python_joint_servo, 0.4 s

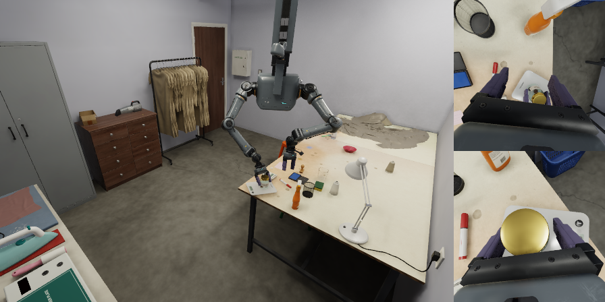R joints 42 25 -115 79 15 -29 -110, 403 -29 69, 52 42 -75, 64 -77 1, 94. L joints 52 36 -83 105 -70 -49 12, 424 132 234, 30 -1 -95, 67 -71 22, 82. Torso joints 634. Base. Camera 1926 -64 1125, -87 -16 -46, -18 98 1
right.servo_j([0.725, 0.441, -2.008, 1.382, 0.259, -0.509, -1.923])
right.gripper.move(0.094)
left.servo_j([0.904, 0.624, -1.449, 1.839, -1.219, -0.849, 0.208])
left.gripper.move(0.082)
torso.move(0.634)
base.move(0.000, 0.000, 0.000)

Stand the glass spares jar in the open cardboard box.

right.servo_j([0.792, 0.418, -1.860, 1.418, -0.255, -0.603, -1.714])
left.servo_j([0.803, 0.919, -1.364, 2.006, -0.922, -0.908, 0.201])
